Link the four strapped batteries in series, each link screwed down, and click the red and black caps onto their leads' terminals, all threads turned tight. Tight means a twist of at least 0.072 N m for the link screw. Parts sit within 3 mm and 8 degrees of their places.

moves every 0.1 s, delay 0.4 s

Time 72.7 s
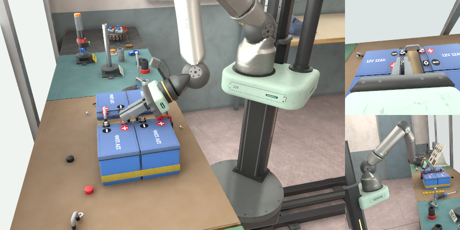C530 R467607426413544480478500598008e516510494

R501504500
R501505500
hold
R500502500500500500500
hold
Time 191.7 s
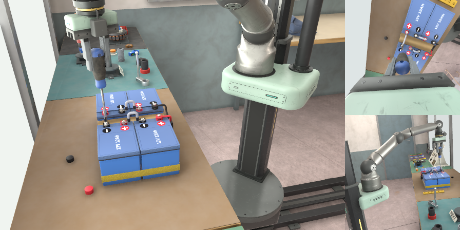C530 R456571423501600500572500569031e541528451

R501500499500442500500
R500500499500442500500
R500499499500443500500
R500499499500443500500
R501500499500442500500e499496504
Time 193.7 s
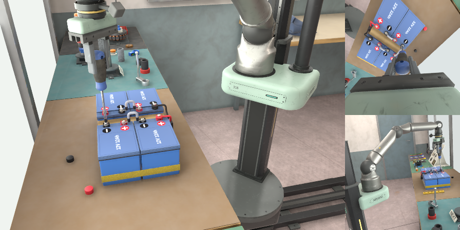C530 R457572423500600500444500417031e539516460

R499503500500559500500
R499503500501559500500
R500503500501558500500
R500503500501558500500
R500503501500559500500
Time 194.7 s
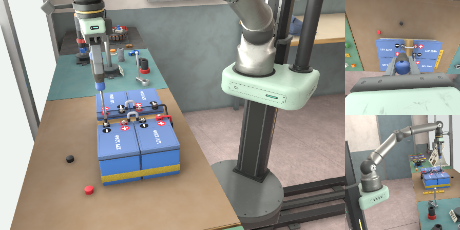C530 R456572423500600499477501597031e540524453

R501503500500559500500
R501503500500559499500
R501503500501558499500
R501503499501558499500
R502503499500555500500
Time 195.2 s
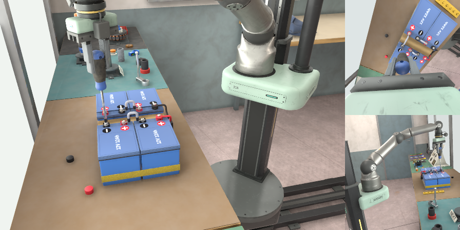C530 R456572423500600500576500564031e542528450

R502503499500535500500
hold
hold
hold
R500499500
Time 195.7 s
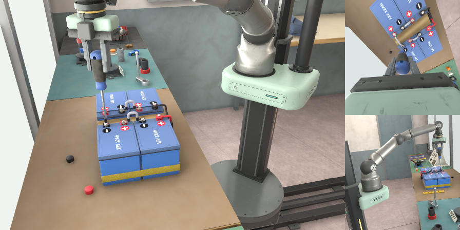C530 R456572424500600500596500472031e542532448

R500496500500497499500
R500495500500476499500
R500497500500454500500
R499499500500445500500
R499500500500443500500
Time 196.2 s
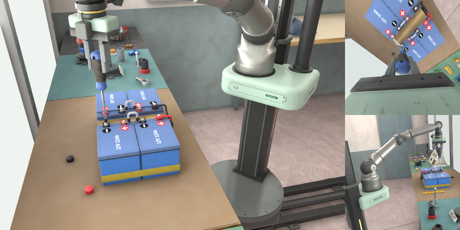C530 R457572423500600500589500454031e542532448

R499500500500442500500e500496502
R499500500500442500500
R499500500500443500500
R499499500500442501500
R499499499500442501500
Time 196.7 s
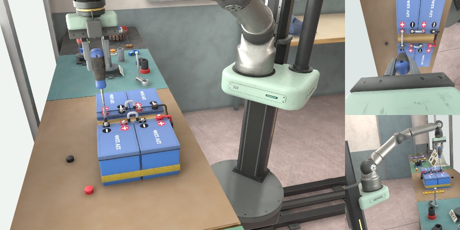C530 R456571423500600500591500542031e541529450

R500500499500442500500
R500500499500443500500
R500499499500443500500
R500500499500442500500
R500500499500442500500
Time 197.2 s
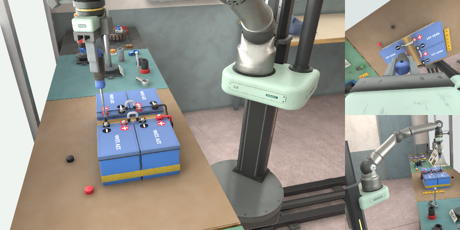C530 R456571423500600500503500600031e541526452

R501500499500443500500
R501499500500442500500
R501499500500442500500
R501500500500443500500e498496504
R501500500501443500500
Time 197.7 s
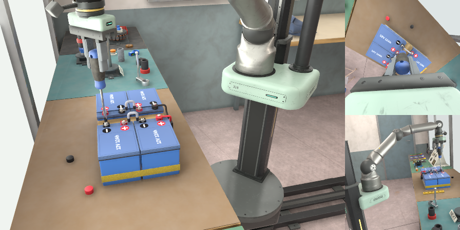C530 R456571423500600500412500548031e540521455

R501500500501443500500
R501499501500442499500
R501500501500446499500
R500504500500467500500
R500507500500493500500
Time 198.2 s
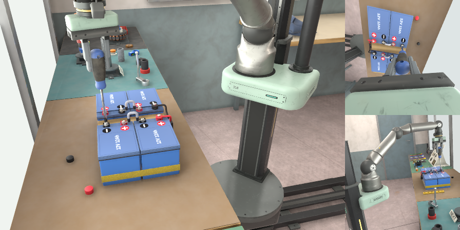C530 R456571422500600500412500453031e540518458

R500505500500523500500
R500503499500546500500
R499503499500556500500
R499503499500559500500
R499503499500559500500
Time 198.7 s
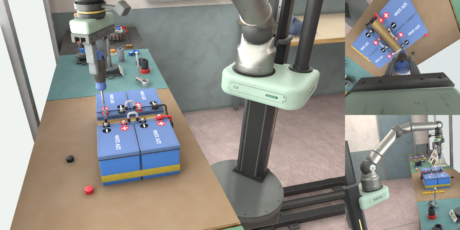C530 R457572423500600500464500407031e539515461

R499503499500558500500
R499503500500559500500
R499503500500559500500
R500503500500559500500
R500503500501559500500
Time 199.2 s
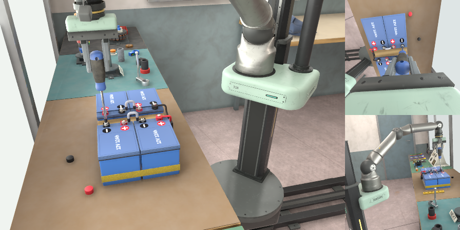C530 R456572423500600500401500490031e540519457

R500503500501559500500
R500503501500559500500
R500503501500558500500
R501503500501558500500
R501503500501559500500
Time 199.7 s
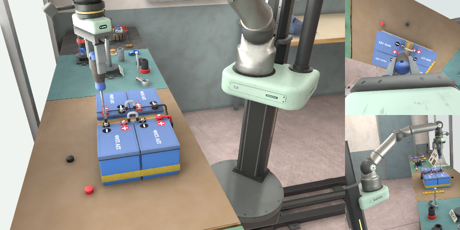C530 R456572423500600500446500584031e540523454

R501503501500559500500
R501503501500559500500
R501503500501559499500e501512494
R501503499501559499500
R501503499501558500500
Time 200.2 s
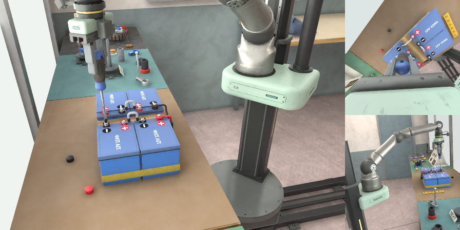C530 R456572423500600500541500591031e541527451

R502503499501558500500
R502503499500555500500
R501503500500535499500
hold
hold
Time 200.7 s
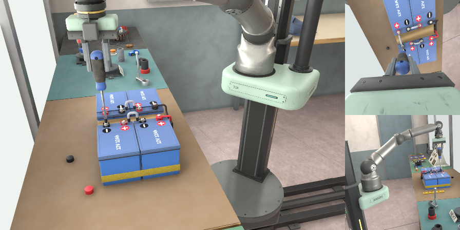C530 R456572424500600500600500504031e542531448

hold
R501499499
R501496499501497500500
R500495500500476500500
R499497501500454499500
R499499501500445500500
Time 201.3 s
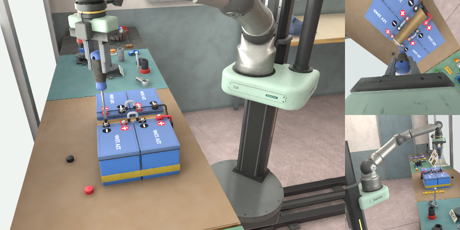C530 R457572424500600500589500454031e542532448

R500500500500443500500
R499500500500442500500e499497502
R498500500500442500500
R499500500500443500500
R500499500500442500500
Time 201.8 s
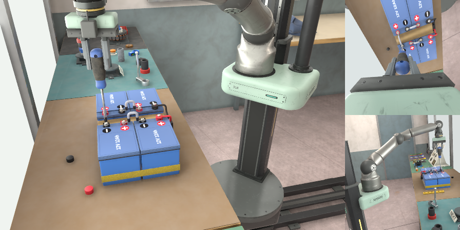C530 R456571424500600500600500510031e541530449

R499500499500442500500
R500500498500442500500
R500499499500443500500
R500499499500443500500
R500500499500442500500
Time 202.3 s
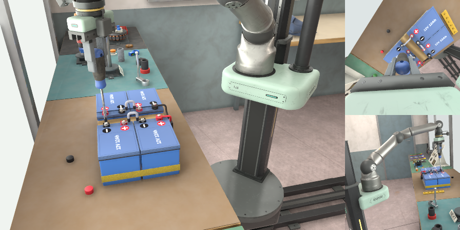C530 R456571424500600500536500593031e541527451

R500500499500442500500
R500499500500442500500
R501500500500443500500
R501500499500443499500
R501499499500442499500
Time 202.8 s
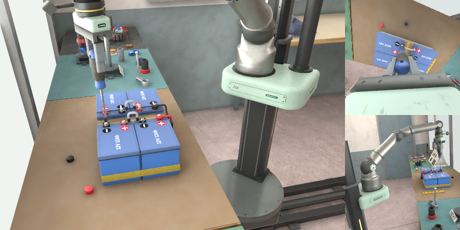C530 R456571423500600500433500574031e540523454

R500499500500442500500
R501499501500443500500
R502500501500443500500e500494505
R501501501500446500500
R501504500500467500500
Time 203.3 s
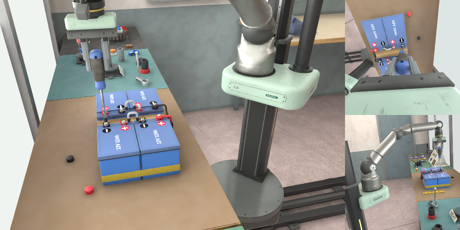C530 R456571422500600500404500473031e539519458

R500506500500493499500
R500505500500523500500
R499503499500546500500
R499503499500556500500
R499503499500558500500
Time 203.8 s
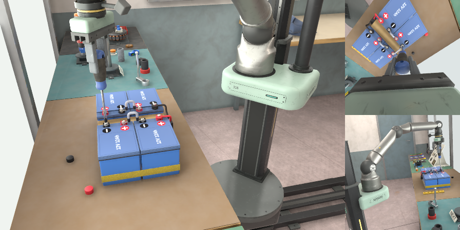C530 R457572423500600500465500406031e539515460

R499503500500559500500
R499503500500559500500
R499503500500559500500
R500503500501559500500
R500503500501559500500
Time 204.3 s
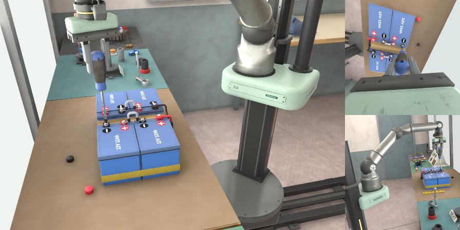C530 R456572423500600500409500458031e540519458

R500503500501559500500
R500503501501559500500
R500503501500558500500
R500503501500558500500
R501503500501559500500
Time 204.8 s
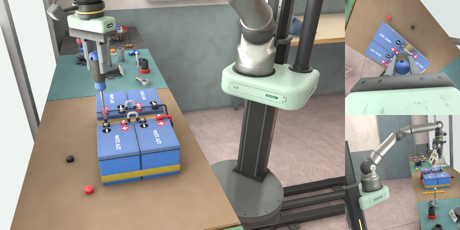C530 R456572423500600500415500553031e540522454

R501503500501559500500
R501503500501559500500e502511492
R501503500500559500500
R501503500500559500500
R501503500500559500500
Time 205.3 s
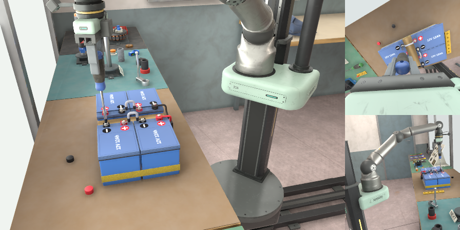C530 R456572423500600499509501600031e541526452

R501503499500559499500
R501503499501558499500
R501503499500554500500
R501503499500534500500
R501503499500513500500
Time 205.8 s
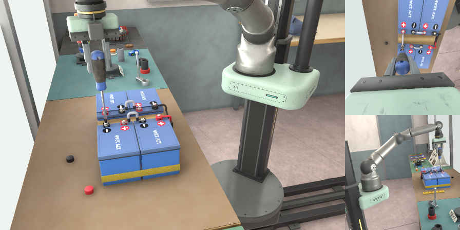C530 R456572424500600500593501536031e542530448

hold
hold
R500499499
R500496500500496499500
R500495500500476499500
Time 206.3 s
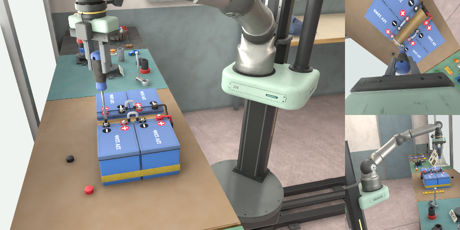C530 R457572423500600500589500454031e542532447

R499497500500454500500e498497503
R499499500500444500500
R500500500500443500500
R499500500500443500500
R499500500500442500500
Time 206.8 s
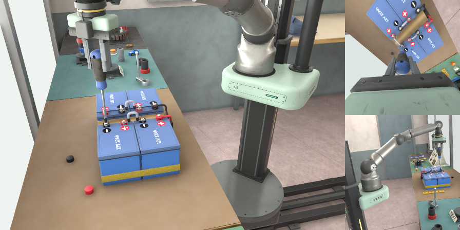C530 R457571424500600500592500460031e542531448

R499499500500442500500
R499499500500443500500
R499500499500442500500
R500500499500442500500
R500500499500442500500
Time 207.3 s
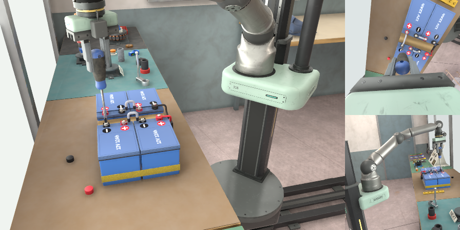C530 R456571423500600500580500561031e541528450

R500499499499443500500
R500500499499443500500e500495503
R500500499500442500500
R501500499500442500500
R501499500500443500500
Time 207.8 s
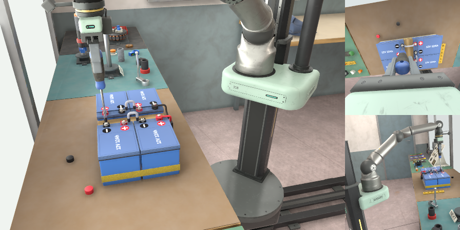C530 R456571423500600501471500596031e540524453

R501499500500443500500
R501500499500442500500
R501500500500442500500
R501499500500442500500
R501500501500443500500
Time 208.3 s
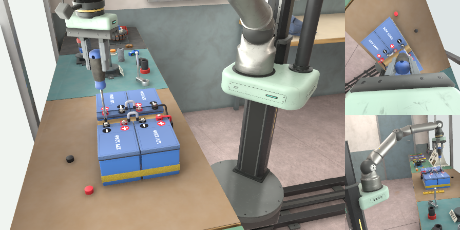C530 R456571423500600500401500517031e540521456

R501501501500447500500
R500504501500467500500
R500506500500492500500
R500504499500522500500
R499503499500547500500
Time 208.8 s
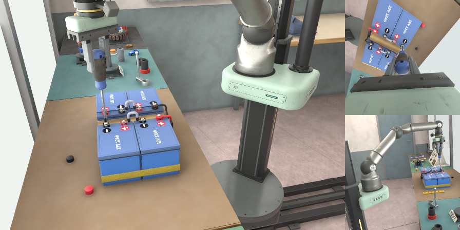C530 R457571423500600500432500426031e539516460

R499503499500557500500
R499503499500559500500
R499503499500559500500
R499503499500559500500
R499503500500559500500
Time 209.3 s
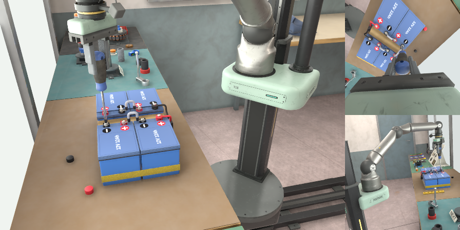C530 R457572423500600500436500423031e539517459

R499503500500559500500
R500503500501559500500e503511491
R500503500501558500500
R500503500501559500500
R500503501500559500500
